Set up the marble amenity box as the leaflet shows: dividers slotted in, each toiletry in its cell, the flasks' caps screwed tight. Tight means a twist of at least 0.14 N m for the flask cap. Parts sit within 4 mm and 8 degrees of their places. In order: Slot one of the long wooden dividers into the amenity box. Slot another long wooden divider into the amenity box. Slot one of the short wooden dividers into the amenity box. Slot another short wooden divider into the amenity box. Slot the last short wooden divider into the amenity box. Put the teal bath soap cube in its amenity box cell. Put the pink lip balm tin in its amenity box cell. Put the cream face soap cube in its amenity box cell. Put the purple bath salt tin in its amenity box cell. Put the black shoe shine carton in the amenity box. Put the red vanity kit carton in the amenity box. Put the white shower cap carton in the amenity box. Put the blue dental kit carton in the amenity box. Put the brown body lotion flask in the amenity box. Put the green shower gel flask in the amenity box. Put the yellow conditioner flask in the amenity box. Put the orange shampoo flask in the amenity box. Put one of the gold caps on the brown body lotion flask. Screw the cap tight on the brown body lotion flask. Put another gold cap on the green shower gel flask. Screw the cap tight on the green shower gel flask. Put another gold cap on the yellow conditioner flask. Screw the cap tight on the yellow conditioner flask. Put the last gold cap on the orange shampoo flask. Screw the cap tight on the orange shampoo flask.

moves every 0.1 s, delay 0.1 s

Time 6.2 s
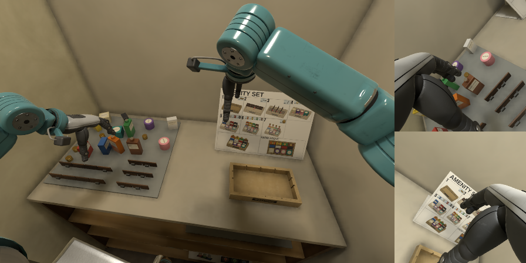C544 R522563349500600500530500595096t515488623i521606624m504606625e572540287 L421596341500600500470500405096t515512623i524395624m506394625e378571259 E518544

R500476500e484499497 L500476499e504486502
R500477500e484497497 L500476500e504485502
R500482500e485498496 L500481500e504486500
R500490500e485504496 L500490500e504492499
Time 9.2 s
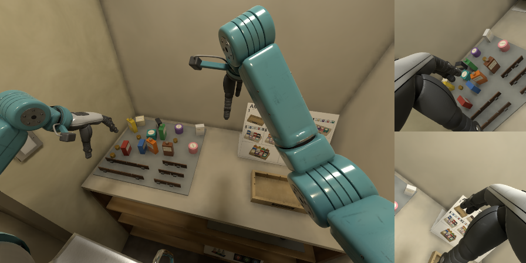C544 R523564352500600500530500595096t515488623i521606624m504606625e551560284 L422596343500600500470500405096t515512623i524395624m506394625e380577260 E518544

B472526525
B483516516
B493506507
hold
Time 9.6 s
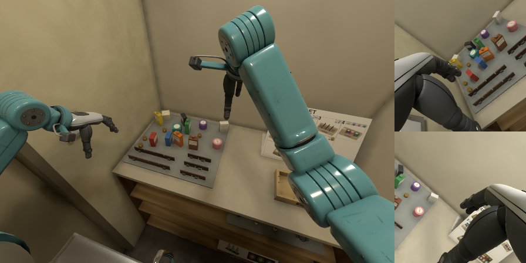C544 R523563352500600500530499595096t515488623i521606624m504606625e555560285 L423596344501600500470500405096t515512623i524395624m506394625e384577263 E518544

hold
hold
hold
hold
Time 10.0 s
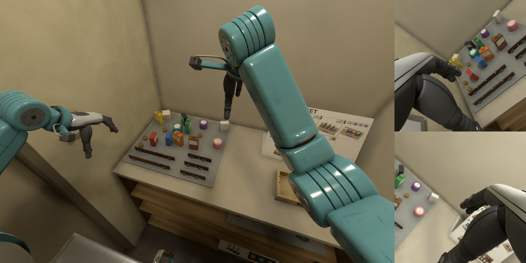C544 R523564352500600500530500595096t515488623i521606624m504606625e553560285 L422596343500600500470500405096t515512623i524395624m506394625e383577263 E518544

hold
hold
hold
hold
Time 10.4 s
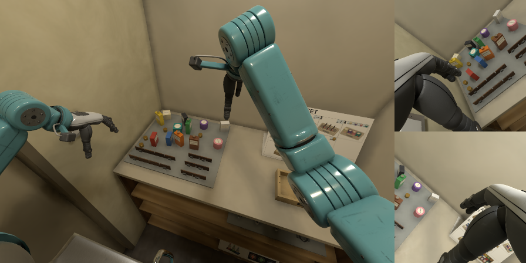C544 R523564352500600500530500595096t515488623i521606624m504606625e553560285 L422596343500600500470500405096t515512623i524395624m506394625e383577263 E518544

E497501
E479509
E453521
E433530
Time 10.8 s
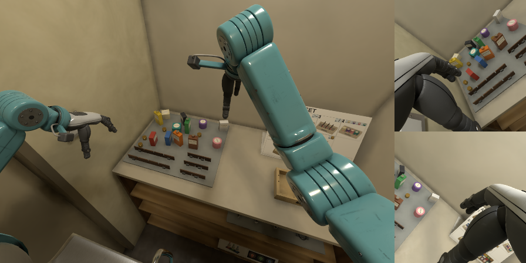C545 R518563353500600500526500597096t515488623i521606624m504606625e551560287 L417596340500600500474500403096t515512623i524395624m506394625e381577258 E516545

E432530
E452521
hold
hold
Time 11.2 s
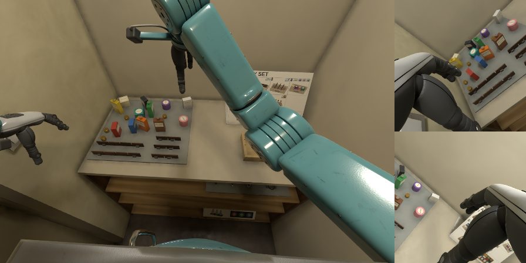C552 R486561355500600500501500600096t515488623i521606624m504606625e535558300 L392593318500600500499500400096t515512623i524395624m506394625e378575229 E501552

hold
hold
hold
hold
R506504500e508503502 L499504495t500498501i500506501m500503500
